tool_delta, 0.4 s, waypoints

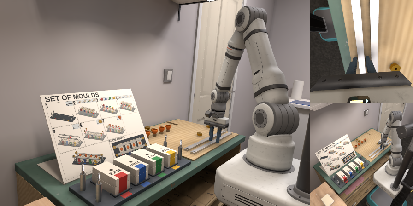R 327 380 1117, -1 100 0, -77 -1 64, 26. Base. Camera 1286, 1 18 98, 100 -6 0

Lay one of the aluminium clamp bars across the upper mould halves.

R500500506500500500485 B500500500
